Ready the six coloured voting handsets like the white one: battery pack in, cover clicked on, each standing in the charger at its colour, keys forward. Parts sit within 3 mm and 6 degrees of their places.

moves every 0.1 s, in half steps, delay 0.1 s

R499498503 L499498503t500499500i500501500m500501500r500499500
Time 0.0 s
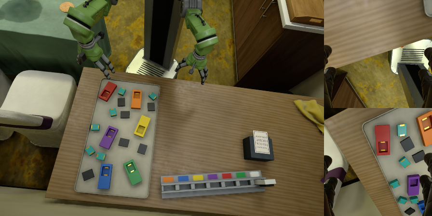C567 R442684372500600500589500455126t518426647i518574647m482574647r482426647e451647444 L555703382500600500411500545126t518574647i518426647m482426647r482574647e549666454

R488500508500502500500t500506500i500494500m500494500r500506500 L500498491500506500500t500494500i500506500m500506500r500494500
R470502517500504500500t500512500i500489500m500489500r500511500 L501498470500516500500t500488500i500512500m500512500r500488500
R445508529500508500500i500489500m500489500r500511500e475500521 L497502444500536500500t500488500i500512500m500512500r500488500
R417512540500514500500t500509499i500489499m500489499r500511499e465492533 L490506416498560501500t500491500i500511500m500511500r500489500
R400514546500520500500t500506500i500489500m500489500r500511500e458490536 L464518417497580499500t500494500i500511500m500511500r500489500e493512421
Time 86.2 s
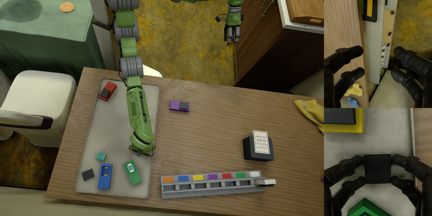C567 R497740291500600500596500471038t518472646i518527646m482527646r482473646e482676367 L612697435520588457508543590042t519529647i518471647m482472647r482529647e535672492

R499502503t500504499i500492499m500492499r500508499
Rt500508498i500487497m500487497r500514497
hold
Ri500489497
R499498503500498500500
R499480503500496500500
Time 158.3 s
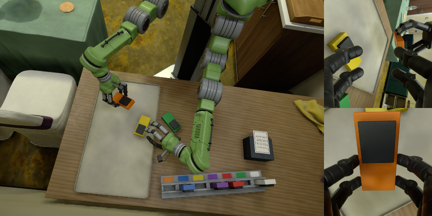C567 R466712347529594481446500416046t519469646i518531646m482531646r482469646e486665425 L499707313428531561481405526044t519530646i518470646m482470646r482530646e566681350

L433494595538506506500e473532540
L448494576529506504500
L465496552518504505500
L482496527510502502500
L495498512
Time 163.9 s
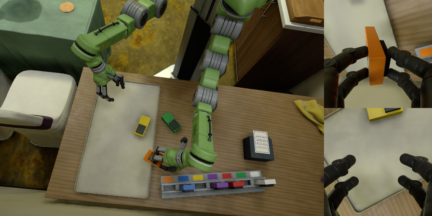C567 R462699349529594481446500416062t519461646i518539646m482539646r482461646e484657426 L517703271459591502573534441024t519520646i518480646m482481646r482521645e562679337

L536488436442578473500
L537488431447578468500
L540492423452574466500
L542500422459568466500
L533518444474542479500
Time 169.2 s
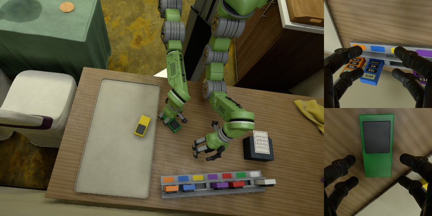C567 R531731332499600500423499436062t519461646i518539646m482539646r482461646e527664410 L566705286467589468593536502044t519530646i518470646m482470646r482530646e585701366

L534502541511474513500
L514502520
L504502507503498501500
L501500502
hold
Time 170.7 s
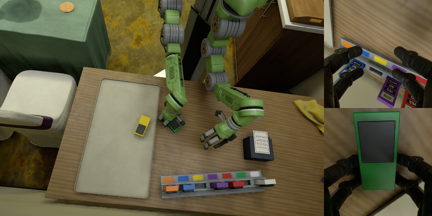C567 R531739333500600500423500436050t519467647i518533647m482533647r482467647e527668409 L572706293465588467588543520044t519530646i518470646m482470646r482530646e587701372

Rt500518494i500473491m500473491r500526491
Rt500523492i500466487m500467488r500533488
Ri500468488
R500494504 L498498505
R500478504t500522493e500502500 L485498514502504504500
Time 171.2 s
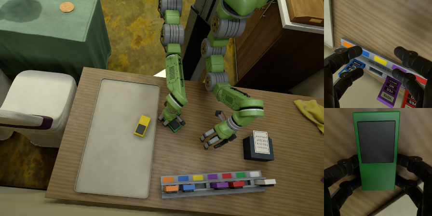C567 R531740333500600500423500436046t519469646i518531646m482531646r482469646e527668410 L572706293465588467588543520044t519530646i518470646m482470646r482530646e587701372

R498456505e499500503 L464496526504512507500e493490517
R479432512496496497500 L439496543504524513500
R457418521494492492500 L416498556506534522500
R426434536492486488500 L406500563511542528500
R401454544490484485500 L402496563514548533500
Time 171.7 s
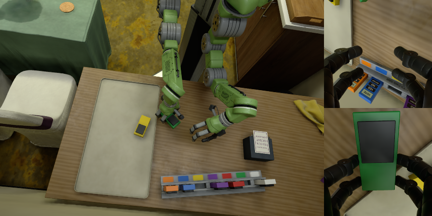C567 R522724336505600495427500432046t519469646i518531646m482531646r482469646e521671416 L554706305446582483583555502044t519530646i518470646m482470646r482530646e584699378

R391472546489484483500 L401498562516550537500
R389472545489482483500 L399500562515550540500
R390474547488480484500 L401500562517548543500
R390472547486482485500 L402500563519544544500
R392474548489484486500 L400500564520540541500
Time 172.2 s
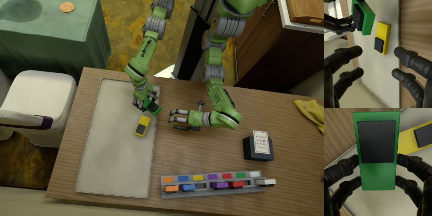C567 R494717347521597486439501420046t519469646i518531646m482531646r482469646e503676428 L527705322422558523555581481044t519530646i518470646m482470646r482530646e580698379

R399474545489486487500 L398500565520536541500
R421480534491490491500 L399500562520530537500
R447486524 L406500559518524531500
R475490512499498498500 L430498548513516522500
L452498534510510515500
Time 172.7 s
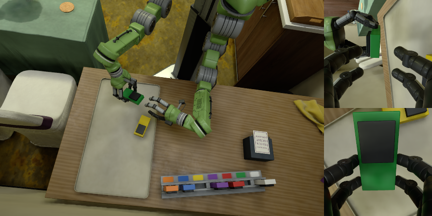C567 R476712354529594482446500416046t519469646i518531646m482531646r482469646e493673432 L502705338419528551524596485044t519530646i518470646m482470646r482530646e573703379

R502496504 L476498519
R502498504
hold
hold
hold
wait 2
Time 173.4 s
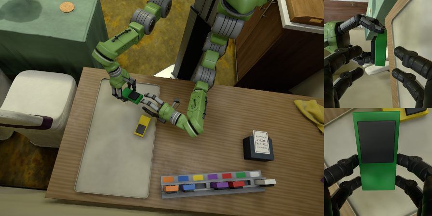C567 R476712354529594482446501416046t519469646i518531646m482531646r482469646e493673432 L499705340419525553521597487044t519530646i518470646m482470646r482530646e572704379

L501498502
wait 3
L491504509498498501500
L480508519499496503500
L465512528
L456512533500496500500t499498500i500502500m500502500r500498500
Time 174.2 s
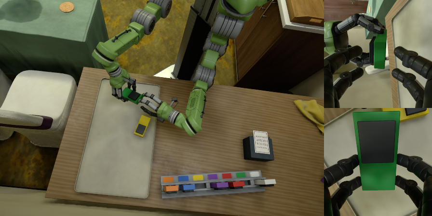C567 R476712354529594482446501416046t519469646i518531646m482531646r482469646e493673432 L494707343417524551520597487044t519530646i518470646m482470646r482530646e572706382

L462510527i500503500m500503500r500497500
L476506519t500492499i500512498m500512498r500488498
L487502511t500497500i500504500m500504500r500497500
L495500507t500492501i500504501m500504501r500494501
Lt500497501i500503501m500503501
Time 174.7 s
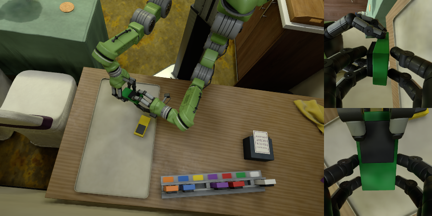C567 R476712354529594482446501416046t519469646i518531646m482531646r482469646e493673432 L488708346417524550521597487032t518524646i518476646m482477646r482524646e571707385

Lt500496501
L499498503t500499500i500503500m500503500r500498500
Lt500489496i500513495m500513495r500487495
Lt500481492i500524490m500524490r500475489
Lt500476489i500532485m500532485r500468485
Rt500516496i500475493m500476493r500524493 Lr500470486
R502498504t500506499i500491499m500491499r500509499 L504496503
R504498503t500499500i500501500m500501500r500499500
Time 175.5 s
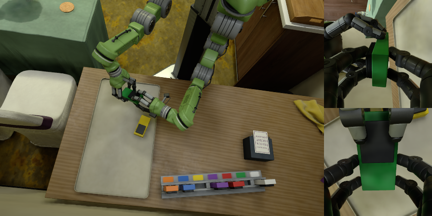C567 R476712354529594482446501416046t519469646i518531646m482531646r482469646e493673432 L488709347417524550521597487024t518519646i518480646m482480646r482519646e571707385

Rt500499500i500501500m500501500r500499500 L503496501
Rt500498500i500502500m500502500r500499500
Rt500498500i500502500m500502500r500498500
R497494504t500494500i500505500m500505500r500495500
R493474508t500495500i500505500m500505500r500494500
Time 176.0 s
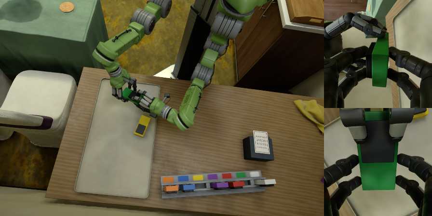C567 R476712354529594482446501416052t519466646i518534647m482534646r482466646e493673432 L488708346417524550521597487024t518519646i518480646m482480646r482519646e571707385

R486450513 L503498501
R483440515 L521502492
R486444511500502500500 L540504476500496496500
R504474494503512501500 L562502450505488487500
R524510473508528503500 L578498427506482477500
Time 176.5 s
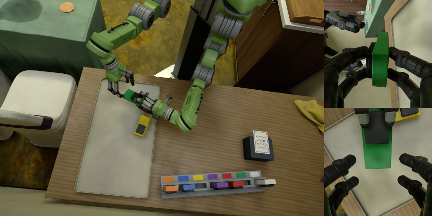C567 R473700356528594481444500417061t519462646i518539647m482539646r482461646e491664432 L494709342416526548523597488024t518519646i518480646m482480646r482519646e573706383

R548542448515556504500 L584496412508476471500
R562556432519582506500e549524463 L584494408508472467500
R568562425516598510500e555526458 L584494408511468463500
R567562427512604510500 L582490409513464463500
R565564428505604511500 L582490409514460460500
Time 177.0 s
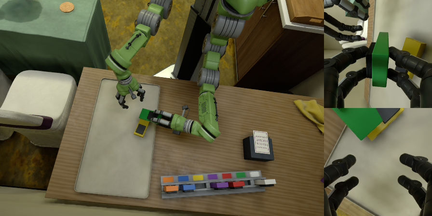C567 R486713340512598482405506468061t519462646i518539647m482539646r482461646e503668422 L516709318417546531550586506024t518519646i518480646m482480646r482519646e578698372

R562566432501598511500 L583490410514456460500
R547560450497572508500 L587490413514454460500
R527550473495546504500 L593490417516452461500
R511530490495522503500 L599490429516448461500
L605488442515446462500
